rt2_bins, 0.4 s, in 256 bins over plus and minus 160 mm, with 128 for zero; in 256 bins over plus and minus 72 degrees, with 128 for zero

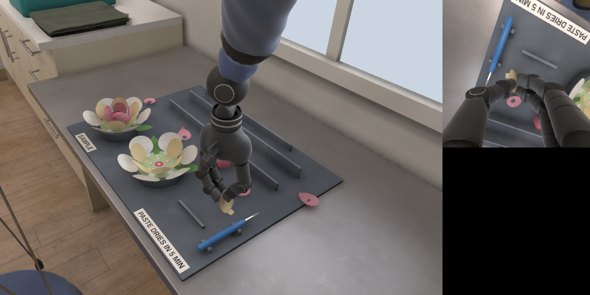R 379 -606 76, 1 0 -100, -2 100 0, 0, tips 0 -11 177, 15 9 178, -15 7 179. Base. Camera -132 -900 634, 69 41 -60, 53 -85 3

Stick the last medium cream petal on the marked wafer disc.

0 128 128 144 128 128 128 254 128 128 128 128 128 128 128 128 128 128 128 128
